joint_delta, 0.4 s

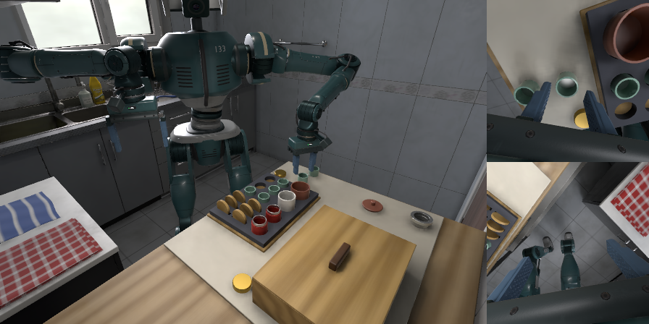R joints 104 55 -95 124 -80 91 -111, 367 -200 245, 0 0 -100, -1 -100 0, 110. L joints 68 75 -93 127 -110 74 59, 322 300 63, 0 -1 -100, 7 -100 1, 49. Torso joints 423. Base. Camera 1050 -77 534, -86 19 -48, 23 97 -3

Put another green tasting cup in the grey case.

L498500499499498502501500 B500500500
